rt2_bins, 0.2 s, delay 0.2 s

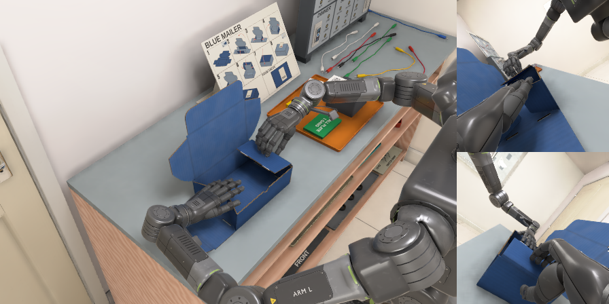R 485 -47 89, 5 55 -84, 8 83 55, 50, tips 15 14 124, 21 80 126, 4 79 125, -12 80 122, -27 82 109. L 487 194 12, -14 -47 -87, 6 87 -48, 30, tips 55 -104 74, 27 -143 97, 4 -154 102, -18 -145 97, -40 -121 86. Base. Camera 28 738 952, 45 -56 -69, -78 -63 0

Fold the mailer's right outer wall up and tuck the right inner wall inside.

0 129 130 120 102 131 130 152 128 128 128 128 126 128 128 127 127 128 127 128 128 127 128 128 128 128 128 128 128 172 128 128 128 128 128 128 128 128 128 128 128 128 129 128 128 128 128 128
